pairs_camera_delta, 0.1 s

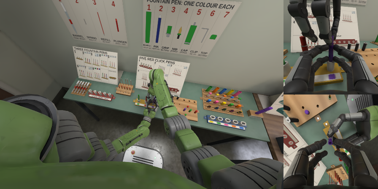R 88 19 851, 0 52 85, -63 66 -40, 19, tips 18 -18 147, 18 17 147, -18 17 146, -18 -17 147. L 99 58 881, 36 -79 50, 93 31 -19, 9, tips 19 13 146, 18 -12 145, -18 -11 145, -18 13 146. Base. Camera 838, 0 -52 -86

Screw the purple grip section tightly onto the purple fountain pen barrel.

R: position x=-4 y=+7 z=-3 rotation rx=-0.1 ry=-13.9 rz=-22.9 grip=-1 index index_x=+0 index_y=+0 index_z=+0 middle middle_x=+0 middle_y=+0 middle_z=+0 ring ring_x=+0 ring_y=+1 ring_z=-1 | L: position x=+0 y=+0 z=+1 grip=-9 thumb thumb_x=+0 thumb_y=-5 thumb_z=-2 index index_x=+0 index_y=+8 index_z=-4 middle middle_x=+0 middle_y=+9 middle_z=-4 ring ring_x=+0 ring_y=-6 ring_z=-2 | base forward=+0 left=+0 turn_left=+0.0
